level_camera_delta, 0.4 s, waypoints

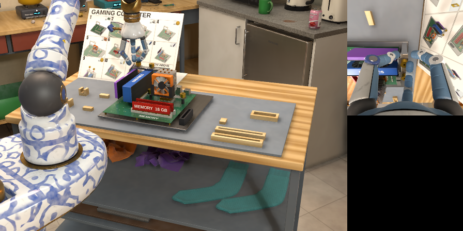R -155 510 1573, 0 100 1, 79 0 62, 25, tips 0 -22 146, 20 12 147, -4 16 141. Base. Camera 638, -1 43 90, 100 2 0

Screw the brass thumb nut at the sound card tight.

R507506490499493499533t500500500i499499500m440495507 B500500500
